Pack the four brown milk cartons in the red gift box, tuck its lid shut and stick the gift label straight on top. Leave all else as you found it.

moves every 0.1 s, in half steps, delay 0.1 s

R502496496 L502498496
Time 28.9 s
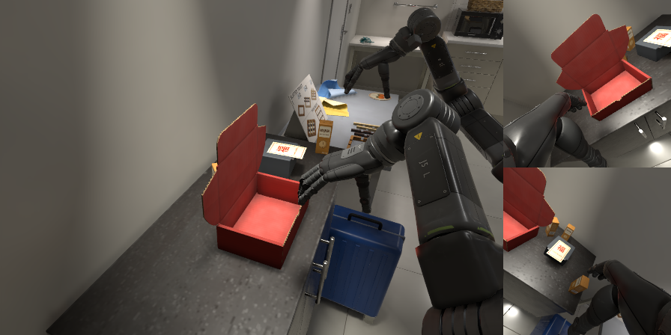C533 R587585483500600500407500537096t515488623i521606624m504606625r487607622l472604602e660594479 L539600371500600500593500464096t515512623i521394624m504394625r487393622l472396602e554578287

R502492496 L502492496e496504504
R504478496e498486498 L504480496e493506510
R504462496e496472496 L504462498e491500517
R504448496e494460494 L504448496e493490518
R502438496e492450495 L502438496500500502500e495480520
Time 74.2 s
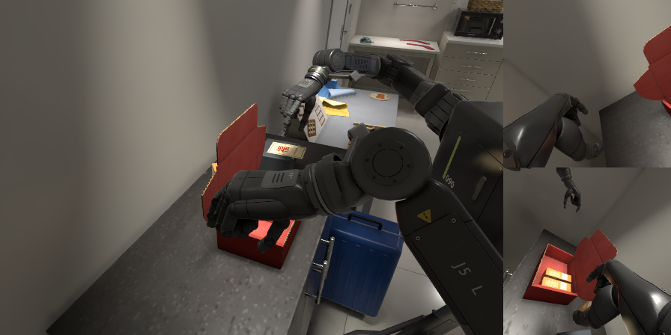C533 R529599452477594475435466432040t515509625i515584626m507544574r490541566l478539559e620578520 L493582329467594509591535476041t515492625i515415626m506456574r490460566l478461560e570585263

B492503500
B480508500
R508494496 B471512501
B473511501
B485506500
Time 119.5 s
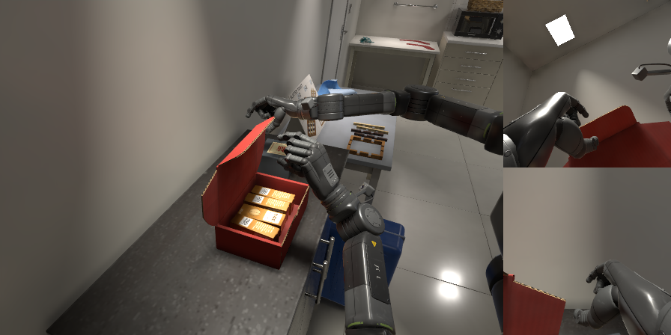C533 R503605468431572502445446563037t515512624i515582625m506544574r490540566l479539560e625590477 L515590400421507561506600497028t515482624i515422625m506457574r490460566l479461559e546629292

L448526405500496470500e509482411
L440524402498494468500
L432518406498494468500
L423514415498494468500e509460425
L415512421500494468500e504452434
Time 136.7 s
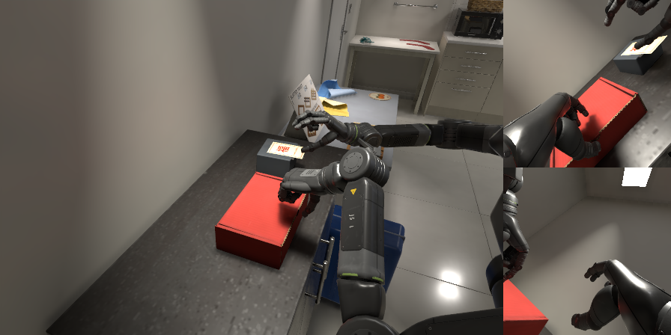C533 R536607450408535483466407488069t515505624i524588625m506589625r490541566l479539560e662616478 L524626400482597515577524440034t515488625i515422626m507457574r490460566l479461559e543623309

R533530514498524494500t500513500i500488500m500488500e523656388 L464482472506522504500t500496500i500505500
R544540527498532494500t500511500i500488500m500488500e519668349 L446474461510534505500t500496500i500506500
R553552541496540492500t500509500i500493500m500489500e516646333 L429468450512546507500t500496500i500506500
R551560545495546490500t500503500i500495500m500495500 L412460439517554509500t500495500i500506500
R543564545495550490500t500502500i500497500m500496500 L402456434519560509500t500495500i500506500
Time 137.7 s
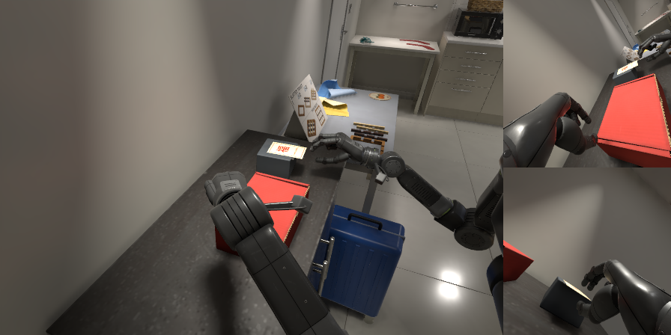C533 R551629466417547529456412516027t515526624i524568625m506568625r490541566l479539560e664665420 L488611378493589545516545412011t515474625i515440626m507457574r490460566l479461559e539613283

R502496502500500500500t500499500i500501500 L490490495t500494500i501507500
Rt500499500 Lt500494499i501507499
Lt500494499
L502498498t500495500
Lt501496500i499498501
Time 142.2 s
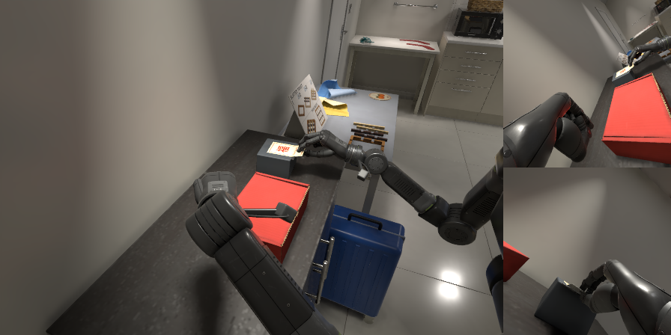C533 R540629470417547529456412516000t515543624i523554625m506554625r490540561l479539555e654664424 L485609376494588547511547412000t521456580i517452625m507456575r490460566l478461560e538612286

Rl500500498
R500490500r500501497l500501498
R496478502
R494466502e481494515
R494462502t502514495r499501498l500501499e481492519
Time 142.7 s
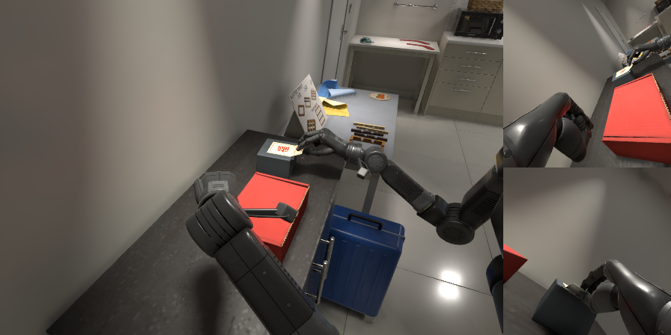C533 R539627470417547529456412516000t515543623i523553625m506554625r491541558l479540553e652664425 L485609376494588547511547412000t521456580i517452625m507456575r490460566l478461560e538612286

R494458502
R496454502
R500448500
R504446498
R508440496
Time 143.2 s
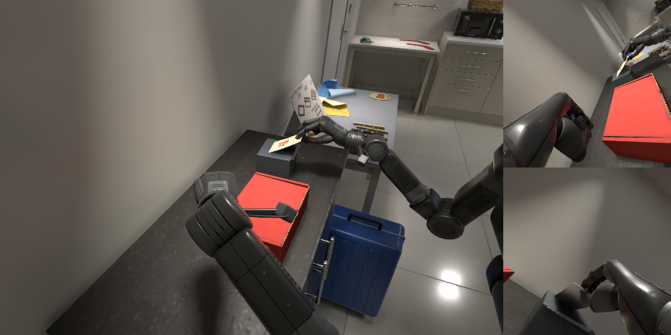C533 R538616471417547529455412516000t515543624i523554625m506554625r490542556l478541552e646662428 L485609376494588547511547412000t521456580i517452625m507456575r490460566l478461560e538612286

R510434493
R505438480e467488510
R496446460500502500500e473488510
R482464437e474494500
R473478422500502500500e473498486
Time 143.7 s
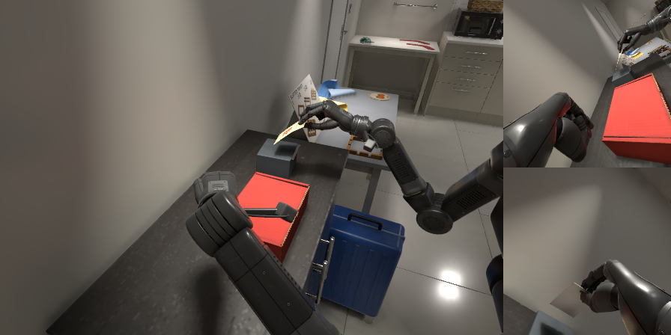C533 R538602466417547530456412516000t515543624i523554625m506554625r490542556l478541552e639659431 L485609376494588547510547412000t521456580i517452625m507456575r490460566l478461560e538612286

R467490414500502500500e470502474
R465492412e470500472
R465496412500502500500e472500474
R467498412500502500500e472498474
R467500414500502502500e473496478
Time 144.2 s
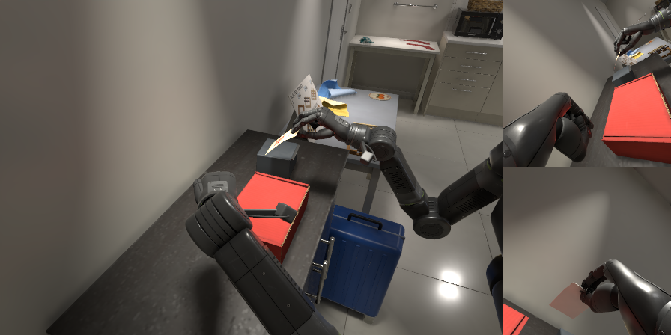C533 R529601445418548531456412517000t515543624i523554625m506554625r490542556l478541552e632659425 L485609376494588547511547412000t521456580i517452625m507456575r490460566l478461560e538612286

R469504418500502502500t501514495r500501499l500501499e475496482
R469506420500502500500e473494486
R469506424500502500500e471490490
R469508424e471488492
R469510424500502500500e470486496
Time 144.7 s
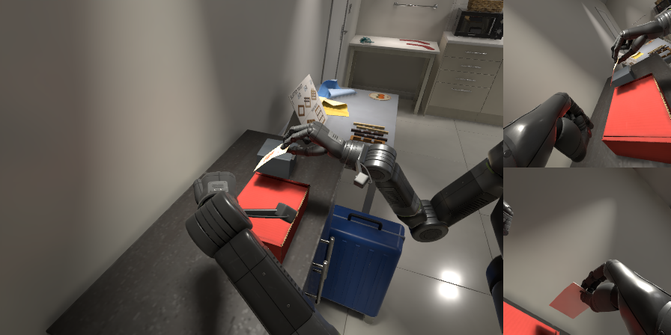C533 R521602425418547533456412518000t515543624i523554625m506554625r490543555l478542551e625658420 L485609376494588547511547412000t521456580i517452625m507456575r490460566l478461560e538612286

R471512422e466482498
R471512424500502500500e464480500
R474512431e464478500
R479508445e468480502
R488504467e478486501
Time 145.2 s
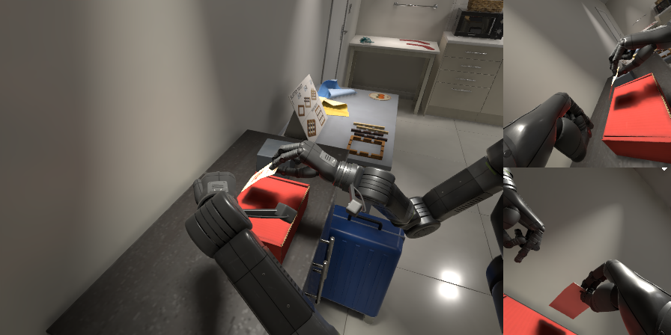C533 R513605406419547535457412518000t515543624i523554625m506554625r490543555l478542551e617653419 L485609376494588547511547412000t521456580i517452625m507456575r490460566l478461560e538612286

Re488492501
hold
R504498502500500500500
hold
hold
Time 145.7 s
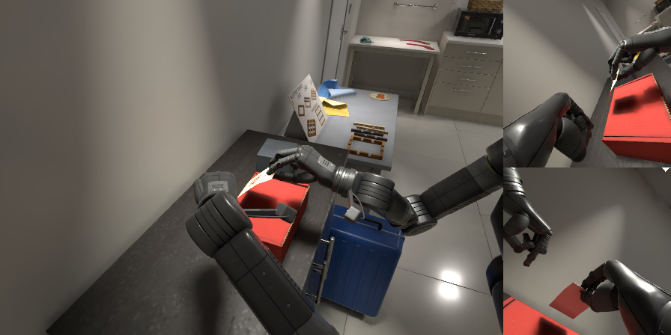C533 R512606403419547535457412518000t515543624i523554625m506554625r490543555l478542551e614652420 L485609376494588547511547412000t521456580i517452625m507456575r490460566l478461560e538612286

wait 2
R504498506
R506498506
hold
R504498502
hold
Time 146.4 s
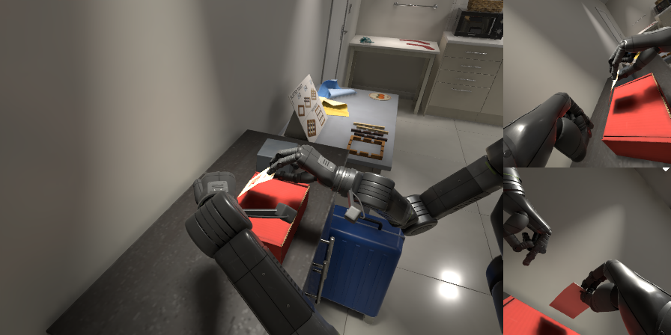C533 R512606404419547535457412518000t515543624i523554625m506554625r490543555l478542551e615652420 L485609376494588547511547412000t521456580i517452625m507456575r490460566l478461560e538612286

hold
R504512502498502500500e503496512 L511502519
R504526502496504502500e505496524 L518506539
R506536502e506494532 L523510553
R510536499e508496532 L521510553
R516532495e513500521 L521508551
R520528493e518508507 L523508549
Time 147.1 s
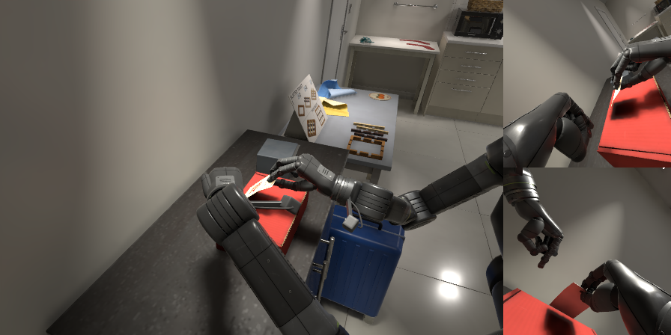C533 R513612404419547535458412521000t515543624i523554625m506554625r490543555l478542551e616651425 L488612384494588547511547412000t521456580i517452625m507456575r490460566l478461560e538613290

R523528491e522514501 L523512549
R521530491e524514499 L523514549
R520532493t500513495 L521518547
R516532495 L519518543
R514532497 L518522537500500500500
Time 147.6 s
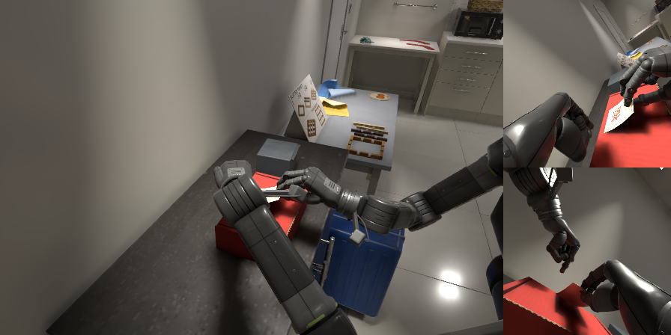C533 R517620402419547535458412520000t514543624i523554625m506554625r490543555l478542551e622654426 L492615396494588547510547412000t521456580i517452625m507456575r490460566l478461560e538615296

R510530497 L518522535
R508520500 L518526533
L516526533
L516526531
R502498500 L514522527
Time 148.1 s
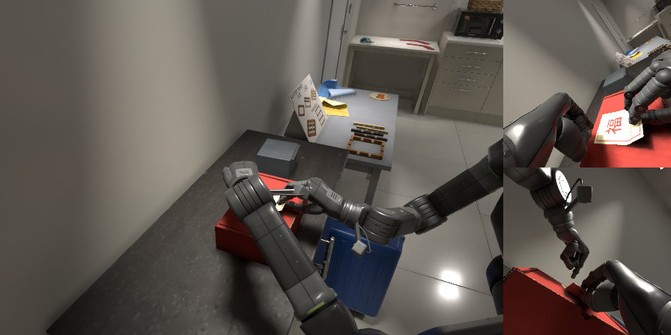C533 R519626401419547535458412520000t514543624i523554625m506554625r490543555l478542551e626656426 L496621405495588547510547412000t521456580i517452625m507456575r490460566l478461560e540618302

L511514517
hold
hold
L502496500
hold
hold
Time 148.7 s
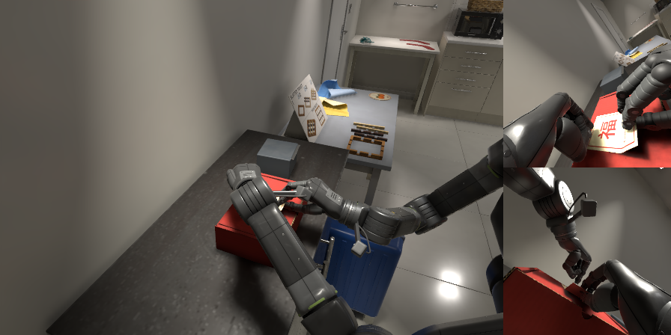C533 R519626401419547535458412520000t514543624i523554625m506554625r490543555l478542551e626656426 L498625409495588547510547412000t521456580i517452625m507456575r490460566l478461560e540619304

hold
L504496504
hold
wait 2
L502504500
L502510502
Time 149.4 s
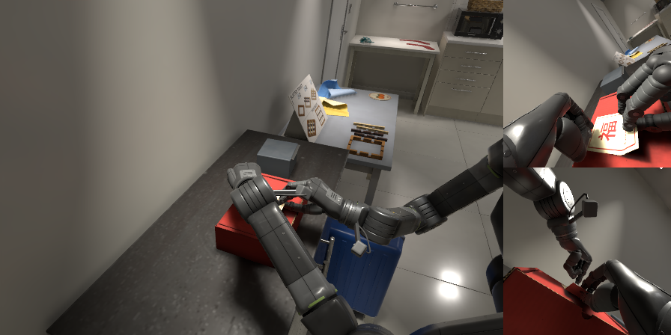C533 R519626401419547535458412520000t514543624i523554625m506554625r490543555l478542551e626656426 L498625409494588547510547412000t521456580i517452625m507456575r490460566l478461560e540619304

L502516502
L504514504
L504514502
L502514502
hold
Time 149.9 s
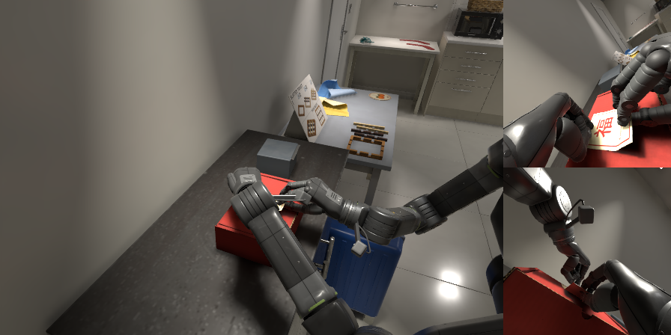C533 R519626401419547535458412520000t514543624i523554625m506554625r490543555l478542551e626656426 L498628410494588547510547412000t521456580i517452625m507456575r490460566l478461560e541621304

hold
R502498500
R502496500t500510496i499494498m500494498 L502508500
R502494500t500503499i500498499m500498499 L508508498
R500492500t500499500i500501500m500501500 L514508495i500501500
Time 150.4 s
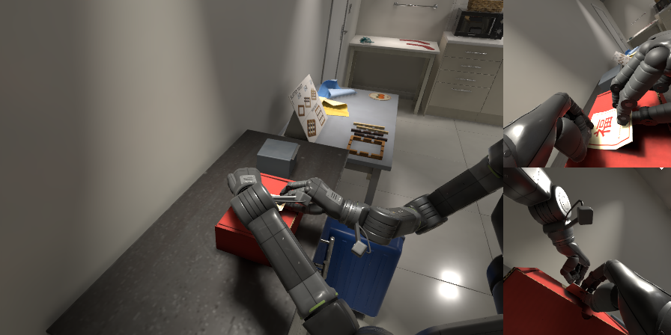C533 R519626401419547535458412520000t514543624i523554625m506554625r490543555l478542551e626656426 L498628410494588547510548413000t521456580i517452625m507456575r490460566l478461560e541621304

R498492500t500499500 L520508495
R498490502t500498500i500502500m500502500 L522506495
R500490502t500498500i500503500m500503500 L522506493
R500490502t501493500i500506500m500506500r500499502l500499501 L521506491i501503499
R500492502t501485500i500511500m500511500l501497503 L521506491
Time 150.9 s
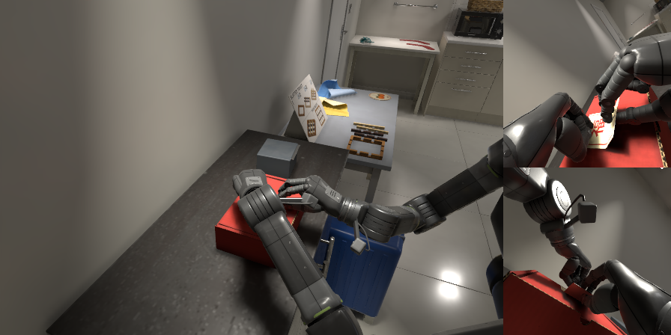C533 R518625401419547535458412520002t514540624i523557625m506557625r490543555l478542551e625656426 L501629408494588547510548413000t521456580i517450625m507456575r490460566l478461560e542623302

R498492502t501479499i500513500m500513500r500500505l501497504 L520506493i501503499
R498492502t501481499i500509500m500508500r500499504l500500504 L520506493
R500492502t502487499r500499507l500500503 L520506493
R502494500r500499505 Li500502499
R504496498r500499503l500500502 L510508497
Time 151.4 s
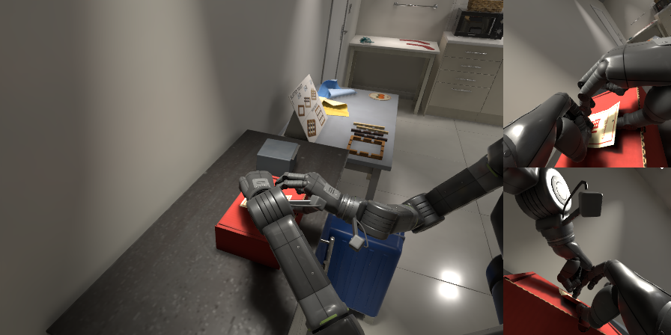C533 R517623402419547535458412521036t515520623i523570625m506570625r490541563l478540556e623655426 L505629407494588547510548413000t521456580i518451625m507456575r490460566l478461560e543624299

R508496496t501496501r500500502
R514498493t501498501l501500502 Li500501500
R521498491t501499501l501500501
R525496488t501500501l501500501 Li500501499
R520496493t500501501l500499501e504502502 Li500503499
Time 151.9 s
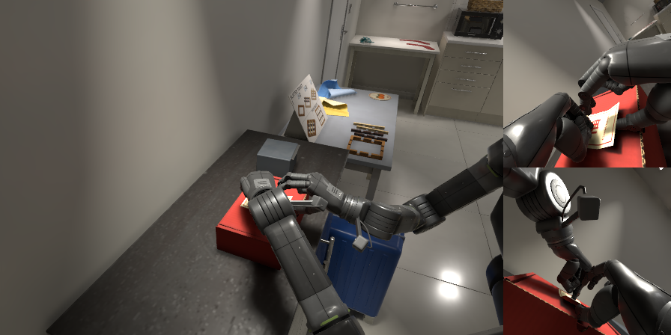C533 R520623401419547535458412520038t516518624i523570625m506570625r490540566l479540558e624655426 L505629406494588547510548413000t521456580i517451625m507456575r490460566l478461560e543624298

Rt499505500 Li500503499
Rt499505500
Li500503499
Rt500502500
R514496501t500497500i500504500m500504500
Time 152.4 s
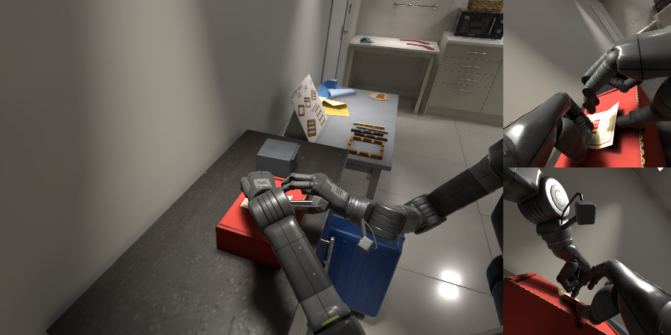C533 R521622400419547535458412520033t515523624i523570625m506570625r490540566l478539559e625656426 L506629406494588547510548413000t521456580i517452625m507456575r490460566l478461560e543624298

R534494500
R551488509t500495500i500505500m500506500 L512508495
R556482527t500494500i500506500m500506500 L523508491
R555474553e537496550 L537510486
R559468573e544488565 L543510485i501505498
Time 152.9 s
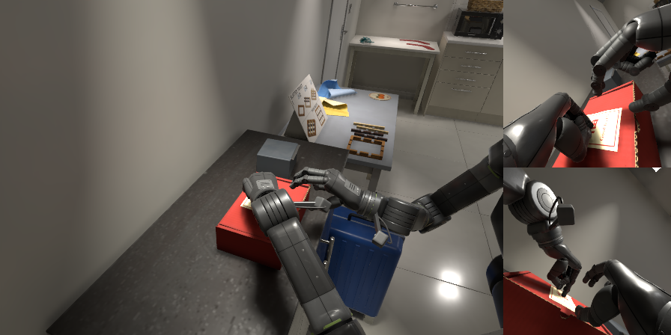C533 R530620403419547535458412520046t515516624i523578625m506578625r490540566l478539559e630657428 L508629405494588547510548413000t521456580i517450625m507456575r490460566l478461560e543625297

R557462587t500496500i500503500m500503500e549480575 L541510483
R552462591t500494500i500505500m500506500e551472579 L541510485i501506497
R546464591e551466579 L535510478i500504498
R542464590i500503500e553460577 L526510468i500503499
R535468576e550462565 L504510466i501508497
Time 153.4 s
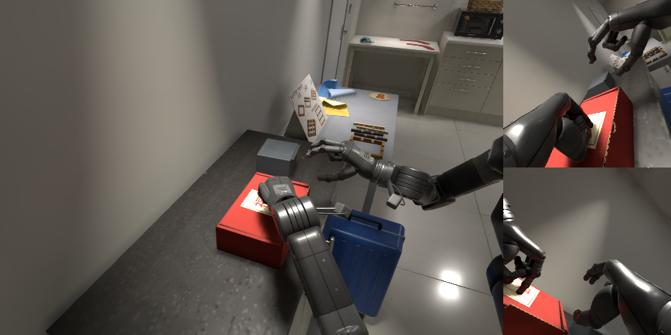C533 R542612425419547535458412521059t515510624i523583625m506584625r490540566l478539559e642652447 L516629401494588548510548413000t521456580i517448625m507456575r490460566l478461560e545628291

R528474558e541466550 L478508471
R516484535 L457508487i502512496
R507492516 L444508501
L439510516i500504499
L437510520i501504498
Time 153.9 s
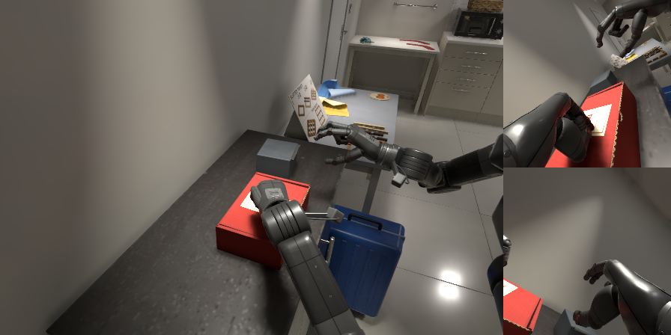C533 R548607435419547535458412521060t515509624i524584625m506585625r490540566l478539559e651645458 L510629398494588548510548413000t521456580i518456623m507456575r490460566l478461560e545627289

L439512522i500502499
L439512524i500501500
L452512529i499498501
L471512542i499496502
L493514551
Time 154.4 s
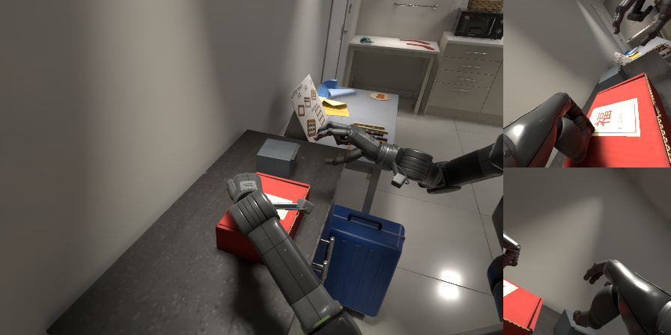C533 R548607435419547535458412520060t515509624i524584625m506585625r490540566l478539559e651645457 L497628404495588547510548413000t521456580i519460622m507456575r490460566l478461560e542622299

L512514557
L529514546i499497501
L544514527i499497501
L554514505i499498501
L559512488i499498501e508518465
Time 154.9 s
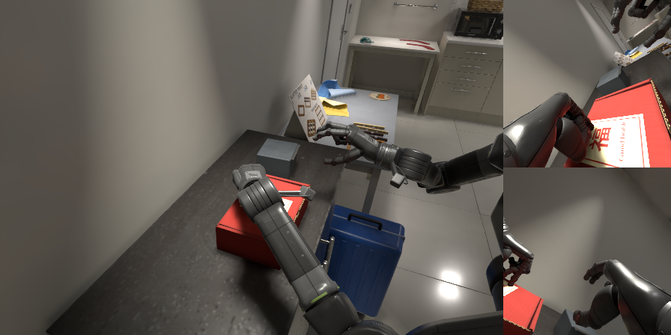C533 R547607435419547535458412521060t515509624i524584625m506585625r490540566l478539559e651645457 L502628414494588547510548413000t521456580i517454624m507456575r490460566l478461560e542622307

L561512478i499498500
L561512474
L561510474
L561508474
L550496473
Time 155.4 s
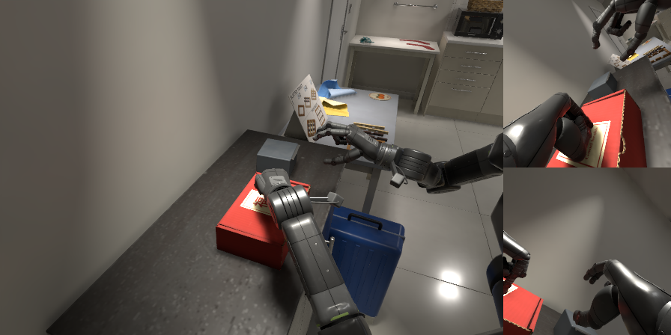C533 R547607436419547535458412521060t515509624i524584625m506585625r490540566l478539559e651645457 L515629409494588547510548413000t521456580i517450625m507456575r490460566l478461560e544626298

L533476476
L512458473
L498450468i500499501
L487452451
L480454433
